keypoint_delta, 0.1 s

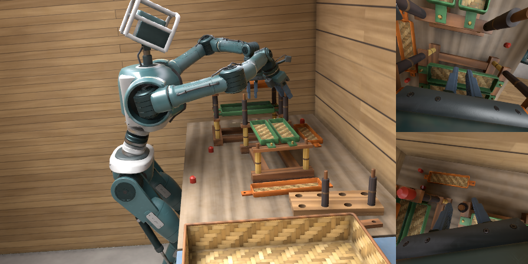R 346 430 1723, 48 85 22, 42 0 -91, 44. L 214 449 1822, 0 100 0, -100 0 1, 18. Base. Camera 1478, -2 31 95, 100 8 0

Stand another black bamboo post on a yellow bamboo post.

R498465497500501501500501492 B500500500
